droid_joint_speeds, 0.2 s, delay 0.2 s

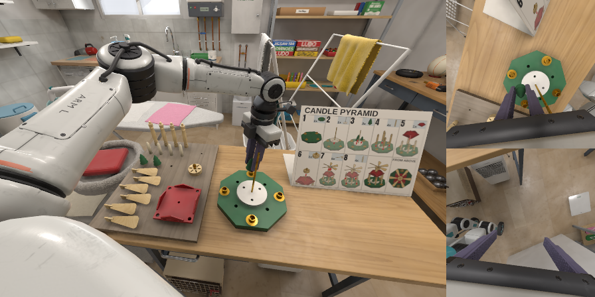R joints 50 124 -57 133 -75 75 -167, 222 -459 132, 0 0 -100, 1 -100 0, 128. L joints 106 25 -113 76 109 -82 12, 537 169 119, -4 4 -100, -56 -83 -1, 27. Torso joints 391. Base. Head 31 39. Camera 143 44 511, 66 40 -63, 52 -85 0

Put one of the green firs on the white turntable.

[0.00, 0.00, 0.01, 0.00, 0.00, 0.01, 0.01, 0.00, -0.05, -0.10, -0.04, 0.10, -0.04, 0.15, 0.15, 1.00, -0.001, 0.000, 0.000, 0.00, 0.00, 0.00]
